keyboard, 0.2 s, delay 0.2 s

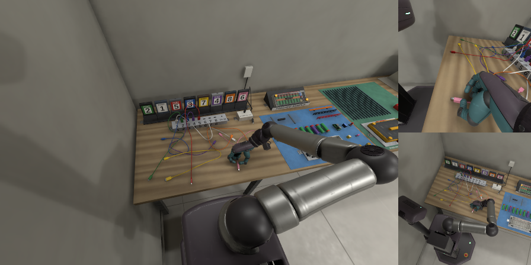R 193 744 370, -9 89 -45, -98 0 18, 7, tips 17 31 107, 18 63 108, 7 44 75, -10 40 66, -22 39 59. Base. Camera 761, 0 79 61, 100 0 0

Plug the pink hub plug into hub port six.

> a4 f3 q1
